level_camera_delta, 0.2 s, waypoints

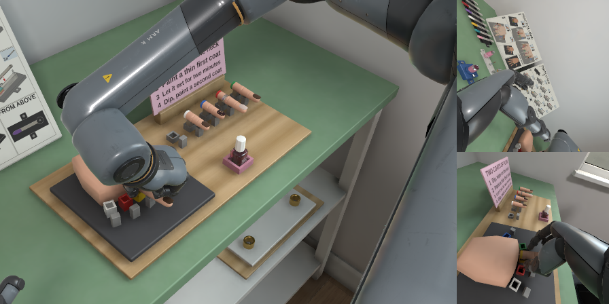R -80 642 578, -28 94 20, 82 12 57, 13, tips 17 26 124, 25 67 125, 6 44 71, -13 40 64. L -212 435 251, 1 -15 99, 96 -28 -5, 96, tips 17 13 122, 29 -106 123, 6 -107 125, -18 -107 121. Base. Camera 702, 6 69 72, 100 -8 0

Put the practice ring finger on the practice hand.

R500501501500500500501t500499500i500500500m500499503r500501502 L501500500 B500500500
